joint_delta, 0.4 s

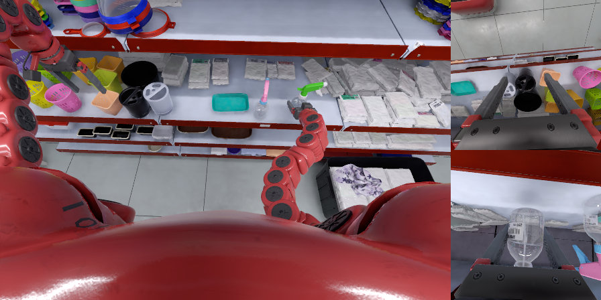R joints 52 3 -28 20 -7 -19 -60, 725 -304 80, 86 0 -50, 0 100 0, 62. L joints 88 33 -35 7 12 -39 -13, 571 466 302, 9 0 -100, 0 100 0, 80. Torso joints 513. Camera 145 3 771, 43 2 -90, 4 -100 0

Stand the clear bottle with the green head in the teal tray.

R485495496508494496493496 L501500500500500500500500
